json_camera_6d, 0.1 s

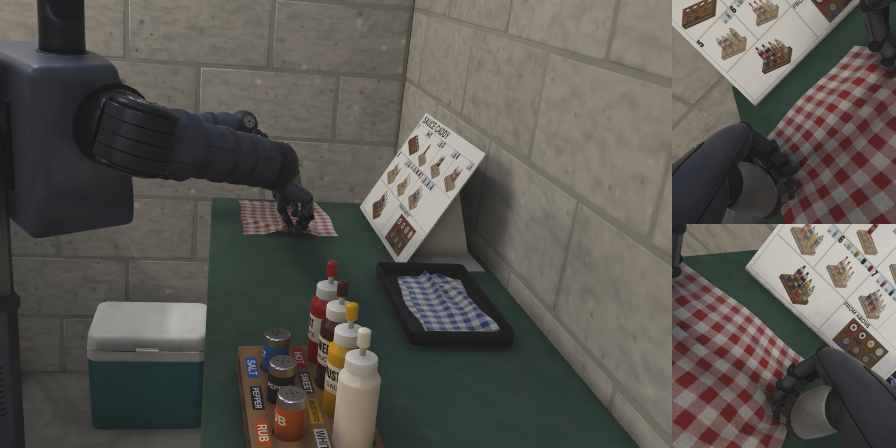R -99 8 1759, -4 94 34, 96 -6 26, 0, tips 17 43 122, 23 53 124, 6 53 124, -10 42 58, -22 41 52. L -137 -60 1943, -3 94 33, -100 -3 0, 2, tips 16 -40 123, 21 -56 125, 4 -59 125, -12 -55 122, -28 -57 109. Base. Camera 605, 9 -94 -33
{"right": {"position": [-0.099, 0.008, 1.759], "rotation": [-0.269, -0.339, 0.902, 0.963, -0.058, 0.265], "gripper": 0.000, "thumb": [0.017, 0.043, 0.122], "index": [0.023, 0.053, 0.124], "middle": [0.006, 0.053, 0.124], "ring": [-0.010, 0.042, 0.058], "little": [-0.022, 0.041, 0.052]}, "left": {"position": [-0.137, -0.060, 1.943], "rotation": [-0.007, 0.329, -0.944, -1.000, -0.031, -0.003], "gripper": 0.002, "thumb": [0.016, -0.040, 0.123], "index": [0.021, -0.056, 0.125], "middle": [0.004, -0.059, 0.125], "ring": [-0.012, -0.055, 0.122], "little": [-0.028, -0.057, 0.109]}, "base": [0.000, 0.000, 0.000]}

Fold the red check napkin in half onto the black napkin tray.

{"right": {"position": [-0.097, 0.011, 1.760], "rotation": [-0.267, -0.336, 0.903, 0.963, -0.056, 0.264], "gripper": 0.002, "thumb": [0.015, 0.038, 0.124], "index": [0.024, 0.055, 0.125], "middle": [0.006, 0.054, 0.125], "ring": [-0.010, 0.041, 0.061], "little": [-0.021, 0.041, 0.055]}, "left": {"position": [-0.137, -0.057, 1.945], "rotation": [-0.007, 0.329, -0.944, -0.999, -0.035, -0.005], "gripper": 0.006, "thumb": [0.015, -0.036, 0.124], "index": [0.021, -0.057, 0.125], "middle": [0.004, -0.058, 0.125], "ring": [-0.012, -0.054, 0.122], "little": [-0.028, -0.055, 0.109]}, "base": [0.000, 0.000, 0.001]}
